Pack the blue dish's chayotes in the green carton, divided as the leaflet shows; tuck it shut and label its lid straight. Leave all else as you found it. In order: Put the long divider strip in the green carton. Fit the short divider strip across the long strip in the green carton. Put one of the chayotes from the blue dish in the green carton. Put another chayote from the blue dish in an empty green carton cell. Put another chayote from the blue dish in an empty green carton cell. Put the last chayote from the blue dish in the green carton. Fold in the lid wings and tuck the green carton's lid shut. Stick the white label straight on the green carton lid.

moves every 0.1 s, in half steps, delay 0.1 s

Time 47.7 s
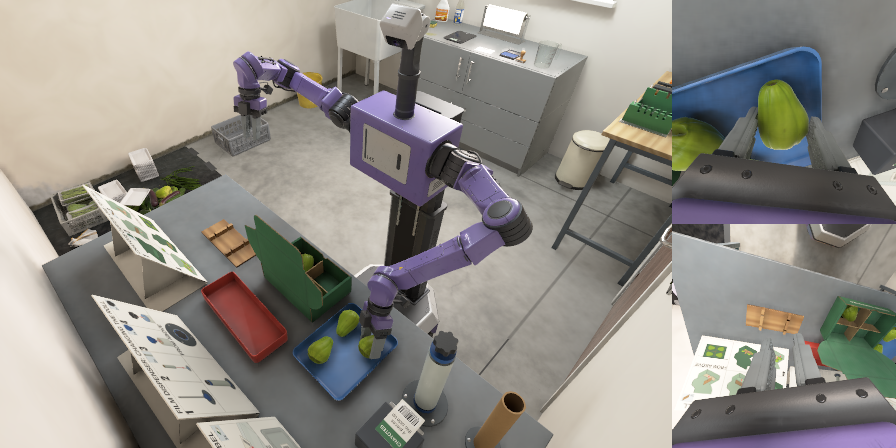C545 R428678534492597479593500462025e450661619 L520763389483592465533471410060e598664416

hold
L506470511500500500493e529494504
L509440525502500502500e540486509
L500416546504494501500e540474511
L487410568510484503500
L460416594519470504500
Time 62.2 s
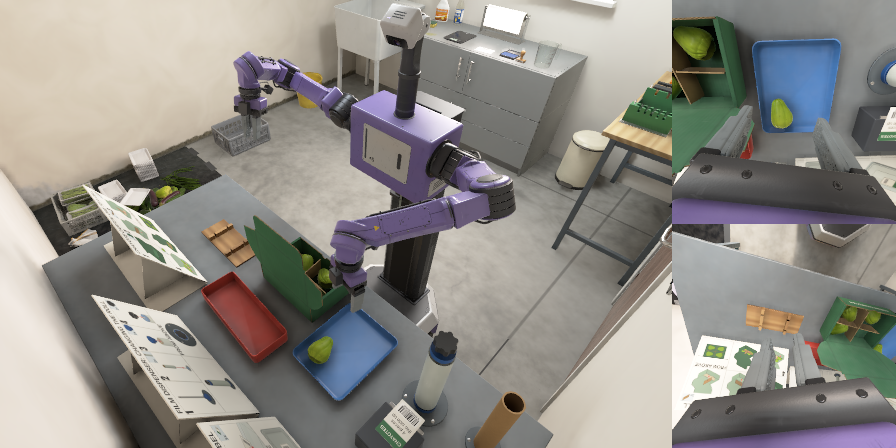C545 R428678534492597479593500462025e450661619 L504717399497600498552500415078e586649420

L420582430501496496500
L402610463e368576510
L406622488500496498500e383584516
L424616504
L451592509
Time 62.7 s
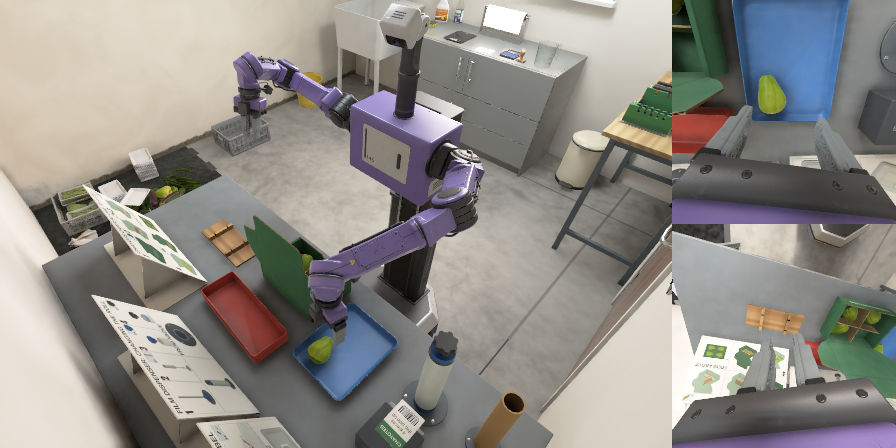C545 R427678534492597479593500462025e450661619 L491731385500600500554500416078e565660421

L473558506
hold
hold
L498504500500500500500
hold
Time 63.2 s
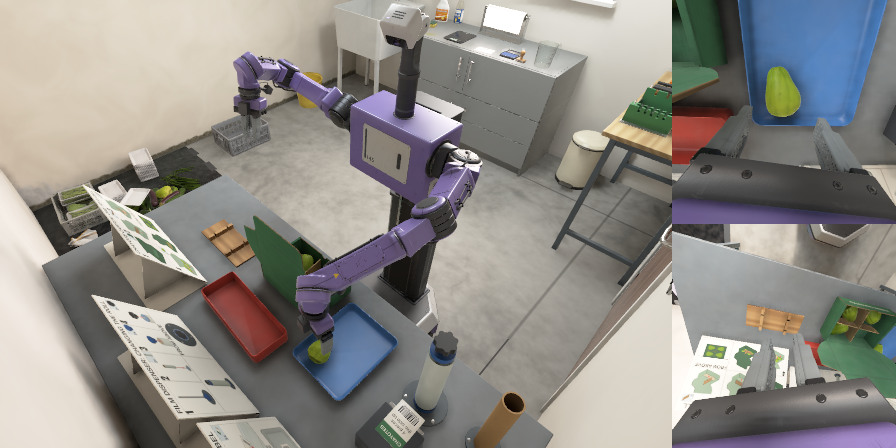C545 R428678534492597479593500462025e450661619 L484743386500600500555500417078e557667423

hold
hold
L500530502500504500500
L501562504500506500500
L501584504500508500500
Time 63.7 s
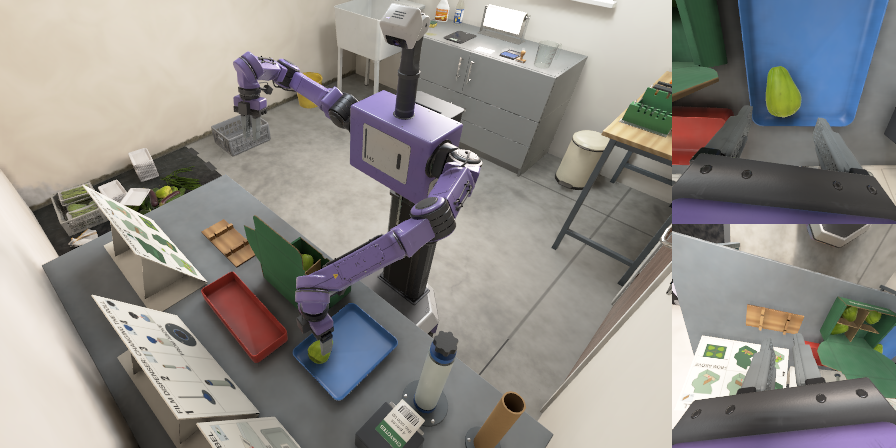C545 R428678534492597479593500462025e450661619 L484743386500600500555500417078e556668423

L500588502
L500582500
L500572500
L500550500
hold
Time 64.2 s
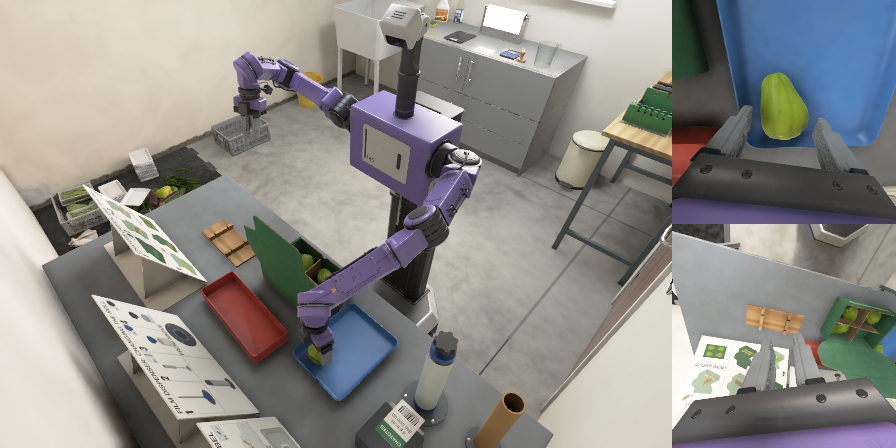C545 R427678534492597479593500462025e450661619 L484760386501600500552500415078e553676424

hold
L500502502500500500478
hold
hold
hold
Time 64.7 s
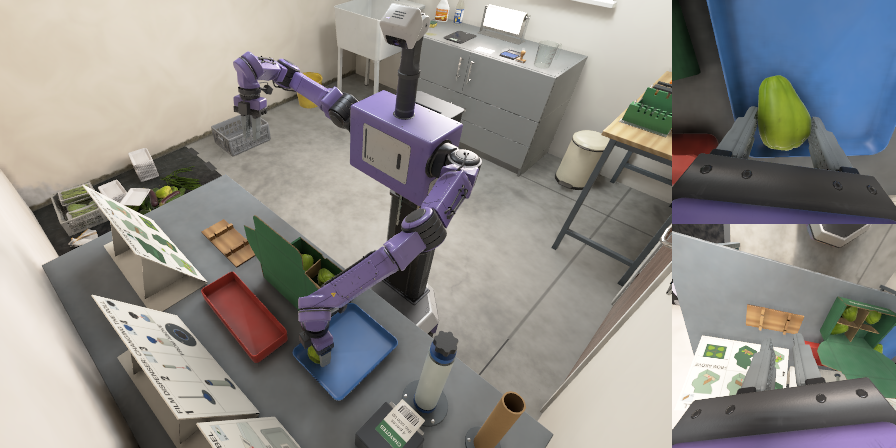C545 R428678534492597479593500462025e450661619 L484763386500600500552500415063e552678424

hold
hold
L500466500500500500493e513486494
L502432498
L508396487498496502500
L521374477498490502500
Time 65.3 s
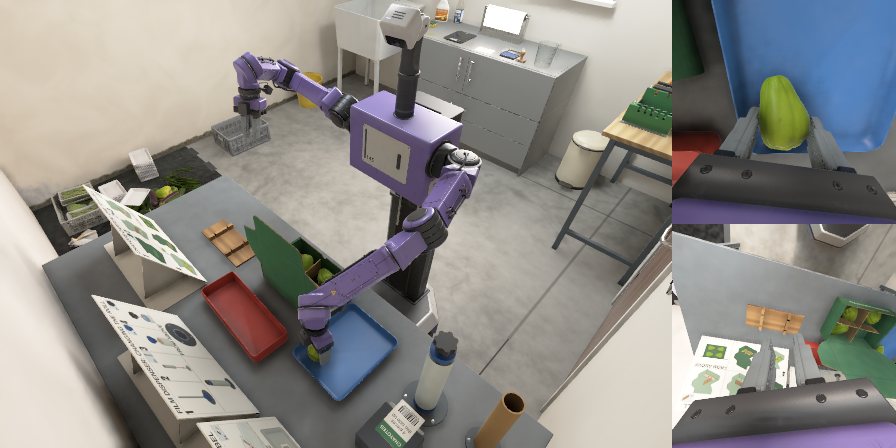C545 R427679534492598479593500462025e450661619 L484760386500600500552500415060e554676424

L540364470498482502500
L559360470499476504500e576418482
L577372490497470504500e602416480
L587388519497466504500
L585420561497464506500
